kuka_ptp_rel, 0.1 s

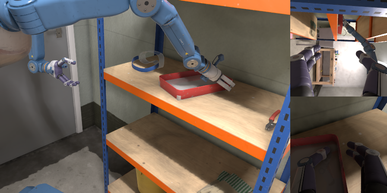R joints 114 51 67 17 17 56, 637 -721 986, 61 -55 -58, -67 -74 0, 42, tips 0 -31 146, 12 29 147, -12 27 148. L joints 93 -6 97 99 -92 -6, 431 -40 954, 6 -100 2, -1 2 100, 90, tips 0 54 145, 12 -53 147, -12 -53 147. Torso joints 829. Camera -402 -839 1404, 80 39 -45, 46 -89 4

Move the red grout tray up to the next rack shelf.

R: PTP_REL {A1 2.98, A2 1.63, A3 2.82, A4 0.89, A5 1.58, A6 -3.50}
R: GRIP(70.7)
R: SET_thumb({thumb_x 0.0, thumb_y 1.1, thumb_z 0.1})
R: SET_middle({middle_x 0.0, middle_y 1.4, middle_z -0.2})
L: PTP_REL {A1 0.00, A2 -0.05, A3 -0.04, A4 0.06, A5 0.02, A6 0.05}
L: GRIP(91.1)
